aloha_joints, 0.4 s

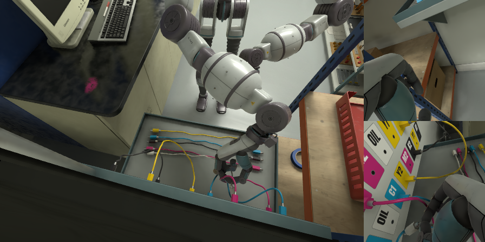R joints 68 -3 -66 52 7 -88 170, 902 72 910, 73 15 -67, -12 -94 -33, 0, tips 26 47 134, 28 64 136, 9 56 77. L joints 17 40 -53 115 -9 -84 89, 456 175 704, 1 -1 -100, -88 -48 -1, 17, tips 24 -32 133, 26 -84 135, 9 -54 93. Torso joints 554. Base. Camera 1015 -30 1539, -45 -14 -88, -15 99 -7
[0.298, 0.690, -0.926, 2.013, -0.157, -1.461, 1.548, 0.15, 0.024, -0.032, 0.133, 0.026, -0.084, 0.135, 0.009, -0.054, 0.093, 1.187, -0.045, -1.155, 0.905, 0.129, -1.532, 2.959, 0.00, 0.026, 0.047, 0.134, 0.028, 0.064, 0.136, 0.009, 0.056, 0.077, 0.554, 0.000, 0.000, 0.000]

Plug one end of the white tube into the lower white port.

[0.298, 0.689, -0.926, 2.013, -0.157, -1.462, 1.548, 0.15, 0.024, -0.032, 0.133, 0.025, -0.085, 0.135, 0.009, -0.054, 0.093, 1.189, -0.028, -1.190, 0.948, 0.156, -1.561, 2.991, 0.00, 0.026, 0.060, 0.127, 0.031, 0.051, 0.127, 0.009, 0.056, 0.078, 0.554, 0.000, 0.000, 0.000]
